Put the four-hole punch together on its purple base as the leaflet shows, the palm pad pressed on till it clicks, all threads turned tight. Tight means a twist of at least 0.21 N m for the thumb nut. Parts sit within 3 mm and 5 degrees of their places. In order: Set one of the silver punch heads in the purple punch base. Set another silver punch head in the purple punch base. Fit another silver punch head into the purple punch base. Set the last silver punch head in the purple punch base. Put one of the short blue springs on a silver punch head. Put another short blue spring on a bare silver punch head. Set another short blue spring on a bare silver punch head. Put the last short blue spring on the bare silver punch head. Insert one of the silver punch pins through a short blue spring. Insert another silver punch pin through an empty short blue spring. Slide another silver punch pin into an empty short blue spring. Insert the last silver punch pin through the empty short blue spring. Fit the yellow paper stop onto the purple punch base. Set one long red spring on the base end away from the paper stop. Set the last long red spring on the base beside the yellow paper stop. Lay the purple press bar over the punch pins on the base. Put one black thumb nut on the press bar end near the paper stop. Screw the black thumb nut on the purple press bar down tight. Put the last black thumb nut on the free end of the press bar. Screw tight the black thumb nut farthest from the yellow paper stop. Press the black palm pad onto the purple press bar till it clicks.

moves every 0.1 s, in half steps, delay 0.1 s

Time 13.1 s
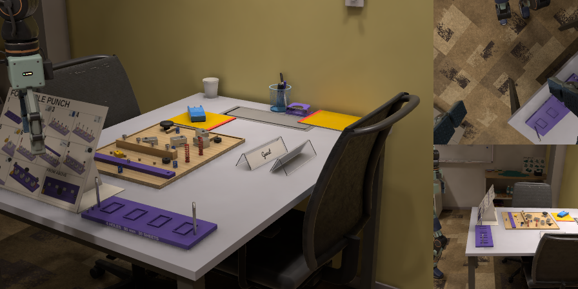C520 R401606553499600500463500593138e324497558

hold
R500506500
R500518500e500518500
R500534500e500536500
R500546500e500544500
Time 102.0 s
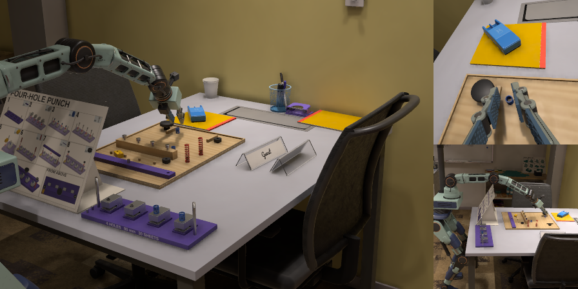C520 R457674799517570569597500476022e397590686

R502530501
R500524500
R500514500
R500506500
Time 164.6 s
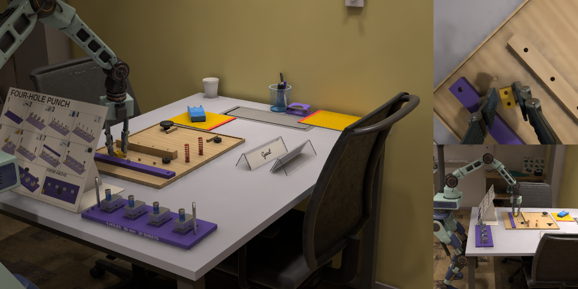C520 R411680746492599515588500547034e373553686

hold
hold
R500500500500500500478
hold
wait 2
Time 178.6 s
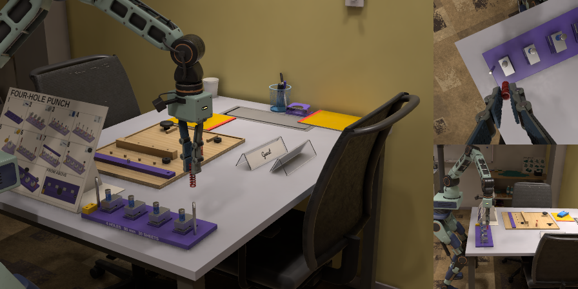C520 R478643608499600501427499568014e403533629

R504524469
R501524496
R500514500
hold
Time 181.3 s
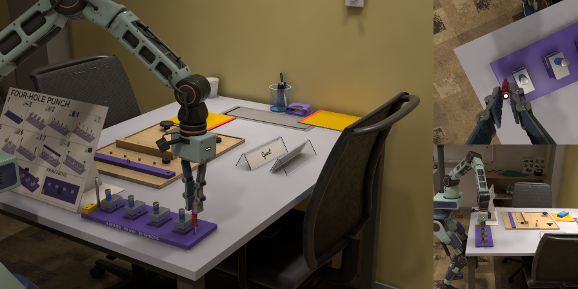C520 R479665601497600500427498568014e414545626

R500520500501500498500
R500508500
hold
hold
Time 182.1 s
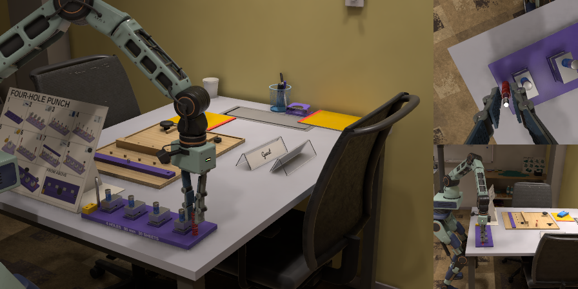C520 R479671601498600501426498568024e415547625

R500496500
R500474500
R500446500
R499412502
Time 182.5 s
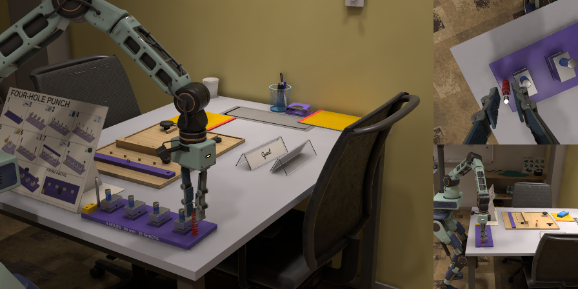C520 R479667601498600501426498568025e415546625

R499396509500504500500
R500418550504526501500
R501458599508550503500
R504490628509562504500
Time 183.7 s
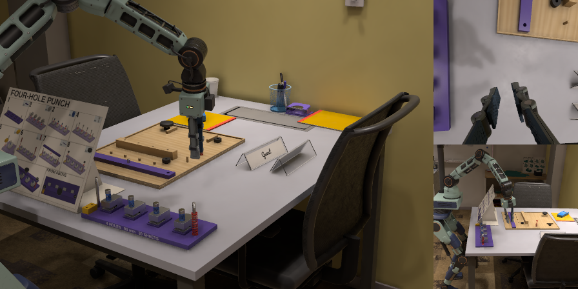C520 R480652666500598520531481593025e402543652

R500512634514566514500
R500510634515564517500
R502510635515564517500
R503510634515564517500e494544549
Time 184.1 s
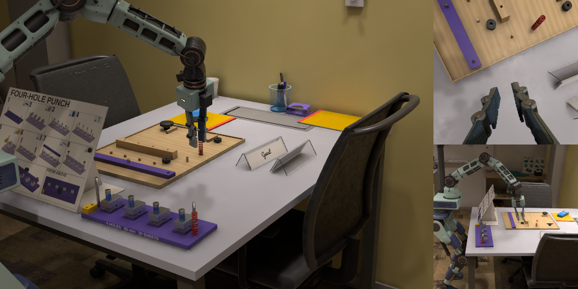C520 R480654696500596529573480565025e401550663

R503512634514564519500
R502512631514564522500
R502512631516564523500
R502516616514556522500
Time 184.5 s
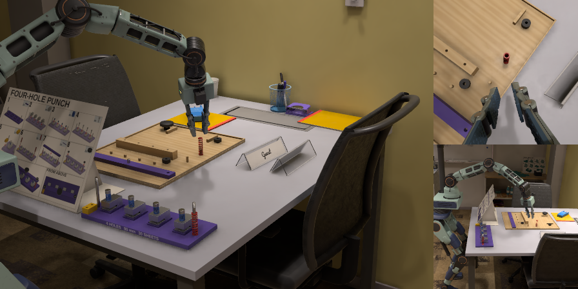C520 R480657725501593537597490522025e400561673

R501524599512546518500
R505530558508528510500
R504532519
R504520501503502499500
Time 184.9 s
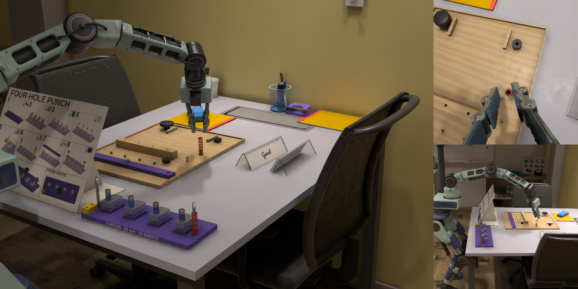C520 R480662743502591542600501494025e402574677

hold
hold
hold
R501500498
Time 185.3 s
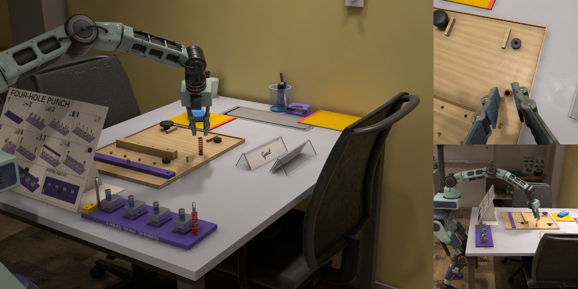C520 R480664742502590543600501494025e402575677

R501502498500500500503
R500512500
R500526500501500498500
R500534500
R500534500
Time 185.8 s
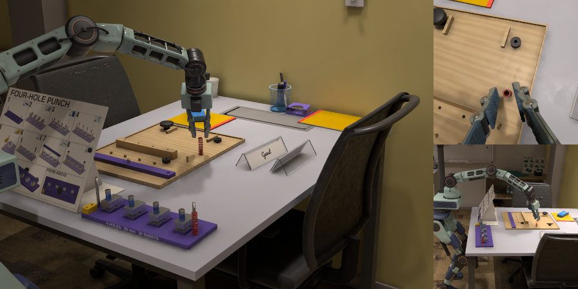C520 R480667742503590543600500494028e403576678

R500526500
R500516500
R500508500
hold
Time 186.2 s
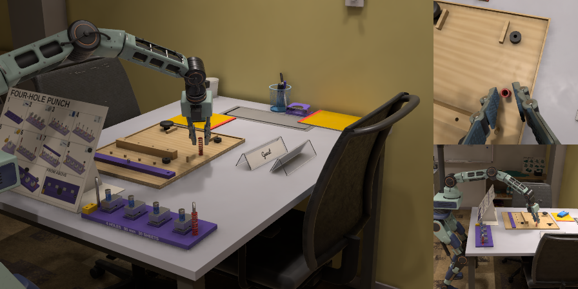C520 R480672742503590544600500494028e403579678

hold
hold
R500500500500502500480
hold
hold
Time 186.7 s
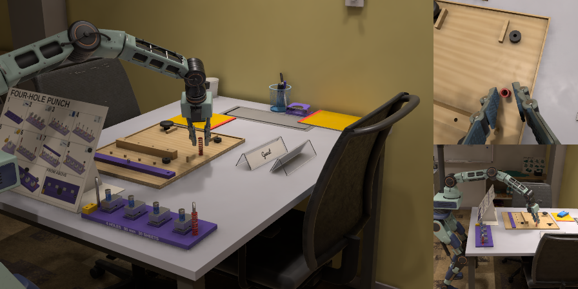C520 R480673742503590544600500493027e403579678

hold
hold
hold
R500486500
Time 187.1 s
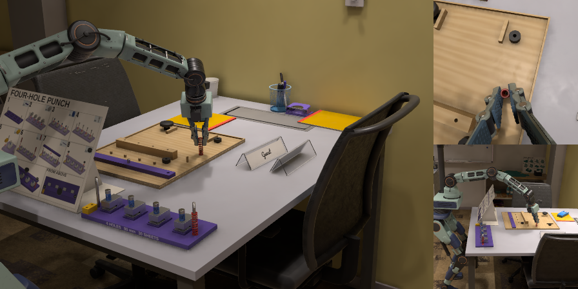C520 R480673742503590544600500493014e403579678

R500462500
R490436486500496500500e481454500
R475418462497494501500
R457424435497490501500
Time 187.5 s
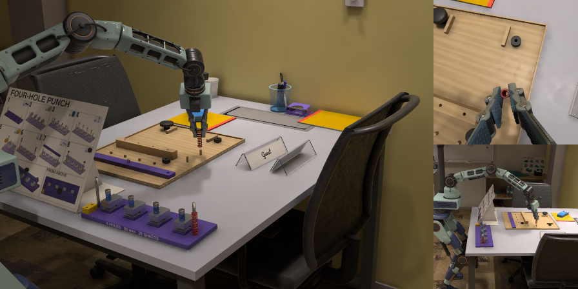C520 R479663740503590544600500495014e401573678

R440448410497484501500
R426472394498482503500
R423482389498482503500e464416464
R425484388496482502500
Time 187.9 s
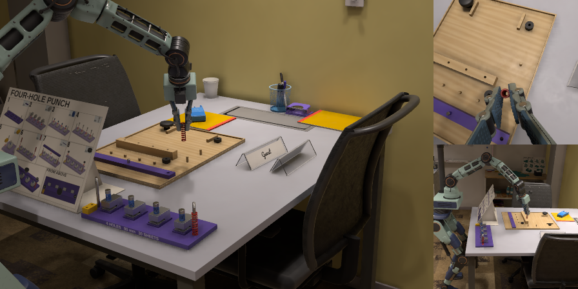C520 R465653720499590544600499505014e392551672

R425484388496480502500
R425484388496480502500
R425484388498482503500
R426484391498482503500
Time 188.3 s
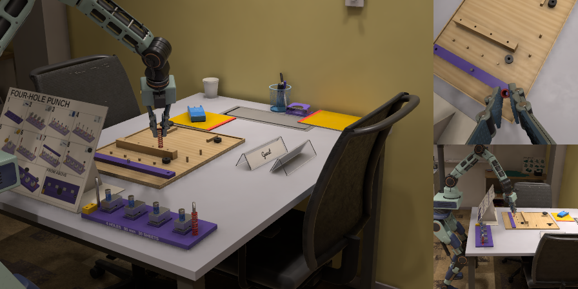C520 R449649696494590542598499518014e385535662

R425486388498480503500
R425484385498480503500e472460448
R427484389499482502500e472464448
R427484389499482502500e473466446
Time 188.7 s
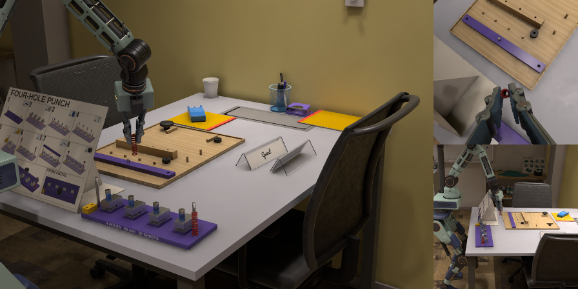C520 R433645672488590541595499531014e378524649

R428484388501482503500e474470445
R429490393499482504500e478476447
R435498402499482504500e485484457
R454510429499488502500e502496479
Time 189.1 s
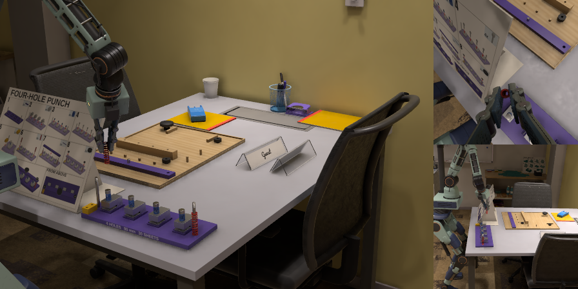C520 R417643649482590541591499542014e372517636

R480526465499494502500e519508503
R495528489e526512512
R501516498
hold
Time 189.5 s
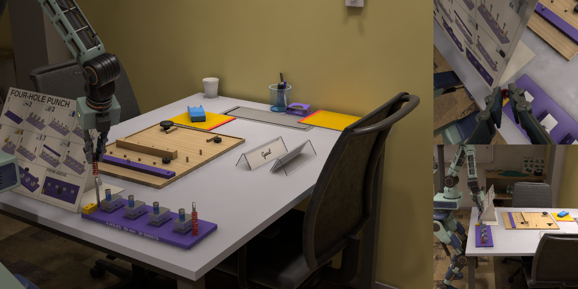C520 R413647642479589540589500546014e375517635

hold
hold
R502502501498500499500
R501504503497500493500
R499506504497500493500
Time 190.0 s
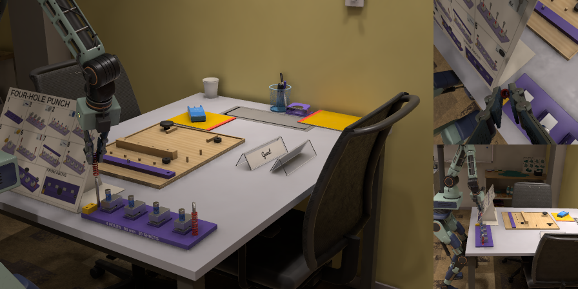C520 R413647642480590539589500546014e375517635

R499510502
R501512498503500499500
R502510497504500501500
R500500500500500500500
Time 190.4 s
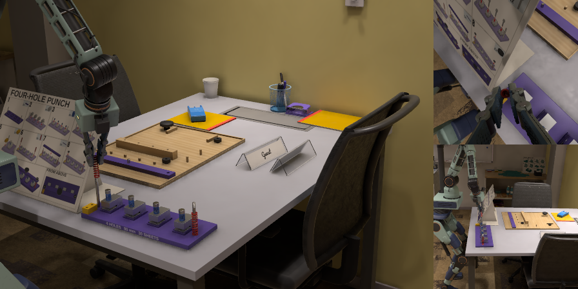C520 R413649643483590539589497546014e375517635

hold
hold
R500500500502500501500
hold
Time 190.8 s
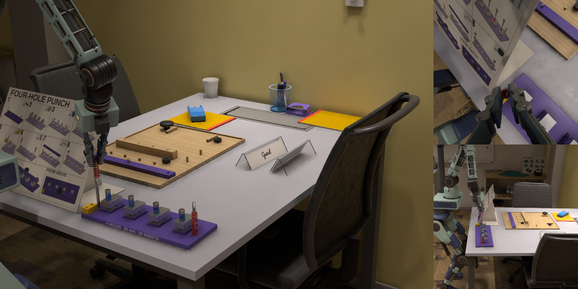C520 R413649643483590539589497546014e374517635

hold
R501492498502500501500
R501488498
hold
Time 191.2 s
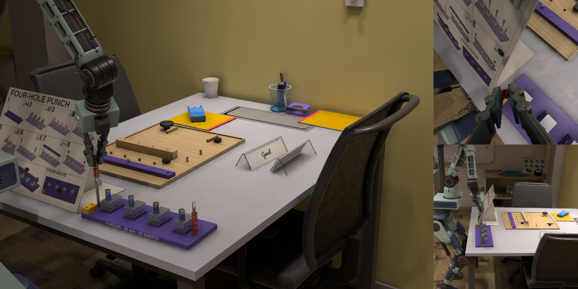C520 R413648643482590540589497546014e375517635

R499498502
hold
hold
hold
R498502499497500493500
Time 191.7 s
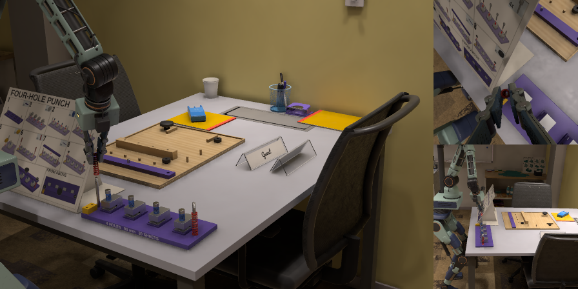C520 R413647643482590540589498546014e374517634

R498504499493500488500
R499506502
R500510500
R504512498503500502500
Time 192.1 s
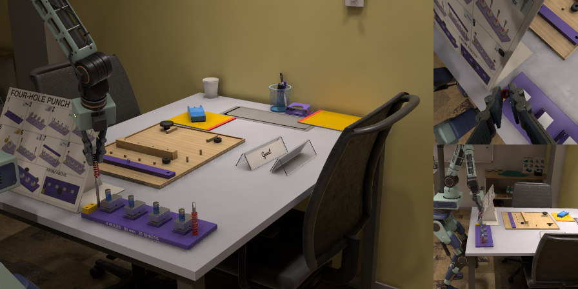C520 R413648643486592538589494546014e371515633

R502512497506500502500
R500500500500500500500
R498498503
hold
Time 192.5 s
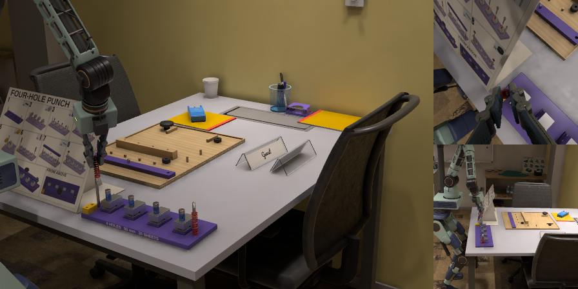C520 R413649642486591540589494546014e373516633

hold
hold
hold
R501492498502500501500
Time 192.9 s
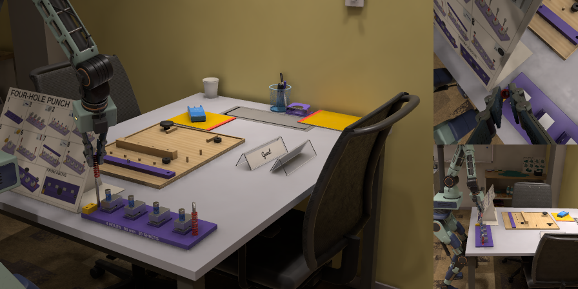C520 R413649643486591539589494546014e372516633

R501488498
R500492500502500501500
hold
R500500500
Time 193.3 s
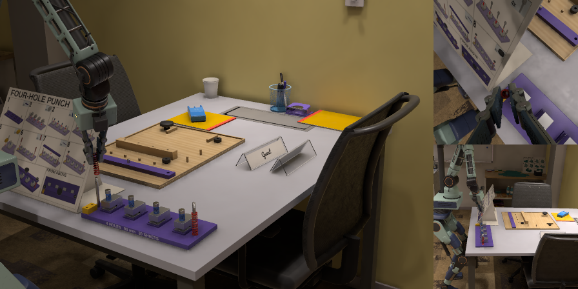C520 R413647643485591540589494546014e372515633

hold
hold
R499502502497500498500
R499502502493500496500
hold
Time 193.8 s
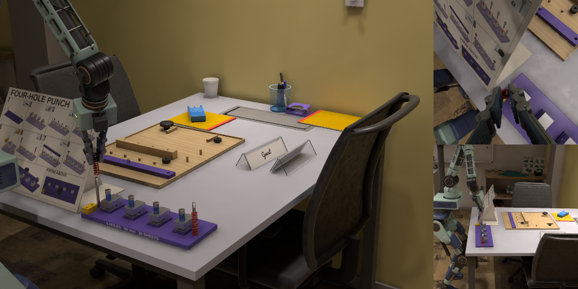C520 R413647643485591539589494546014e371515633

R502500501498500499500
hold
hold
hold
